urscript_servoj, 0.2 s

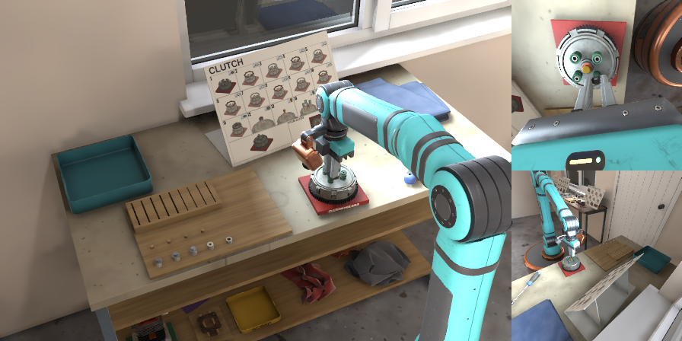R joints 26 0 111 0 69 -105, 580 -250 101, 0 0 -100, -98 18 0, 16. Camera -161 671 1103, 57 -50 -65, -68 -74 -2
servoj([0.4477, -0.0048, 1.9296, -0.0032, 1.2096, -1.8314])
rq_move(219)

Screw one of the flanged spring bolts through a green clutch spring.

servoj([0.4498, -0.0049, 1.9283, -0.0002, 1.2110, -2.3320])
